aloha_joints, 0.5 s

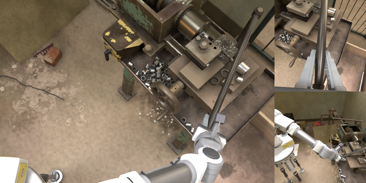R joints -8 51 13 74 43 35 96, 663 316 1105, 27 63 -72, 92 -40 -1, 21. Torso joints 426. Camera 438 98 1895, -1 36 -93, 100 6 1
[-0.142, 0.891, 0.225, 1.289, 0.758, 0.617, 1.679, 0.26, 0.426]

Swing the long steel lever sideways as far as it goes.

[-0.134, 0.916, 0.224, 1.240, 0.748, 0.645, 1.666, 0.60, 0.426]
